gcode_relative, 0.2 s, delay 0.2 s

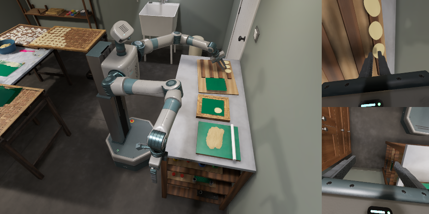R 496 -636 1050, 0 0 -100, 0 100 0, 128. L 808 558 917, 59 10 -80, 79 13 60, 17. Base. Camera 637 -1054 1971, -19 66 -72, 96 26 -1

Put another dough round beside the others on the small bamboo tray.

T2 G91 G1 X1.8 Y0.5 Z-9.5
